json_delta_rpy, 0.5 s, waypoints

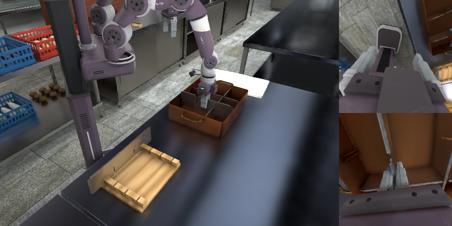R 401 -378 75, -2 0 -100, 82 57 -1, 10. L 345 -60 336, 0 0 -100, 0 -100 0, 94. Base. Camera -114 -1187 685, 31 76 -57, 93 -38 1

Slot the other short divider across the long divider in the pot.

{"right": {"position": {"x": 0.9, "y": -1.0, "z": -27.6}, "rotation": {"roll": -0.1, "pitch": -0.1, "yaw": 0.1}, "grip": 0.00}, "left": {"position": {"x": 0.2, "y": -0.1, "z": -0.1}}, "base": {"forward": 0.1, "left": 0.1, "turn_left": 0.0}}
